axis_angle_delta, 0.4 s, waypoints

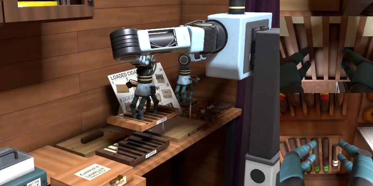R 484 -369 54, -1 1 -100, 1 100 1, 49, tips 19 -30 131, 19 35 131, -19 35 131, -19 -35 131. L 335 208 141, 0 1 -100, 0 -100 -1, 73, tips 19 44 131, 19 -46 131, -19 -46 131, -19 44 131. Base. Camera -542 1417 617, 58 -78 -25, -80 -60 -1

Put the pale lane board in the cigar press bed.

right position: 1.9 -0.2 -1.2; rotation: -0.56 -0.83 -0.04 0.6; gripper: 2.7; thumb: 0.0 1.0 -0.1; index: 0.0 -1.2 -0.1; middle: 0.0 -1.2 -0.1; ring: 0.0 1.2 -0.1
left position: -0.2 -12.5 0.1; rotation: -0.90 0.29 -0.31 0.4; gripper: 5.9; thumb: 0.0 -3.4 -0.7; index: 0.0 5.2 -1.5; middle: 0.0 5.2 -1.5; ring: 0.0 -5.1 -1.6
base: 0.0 0.0 0.0
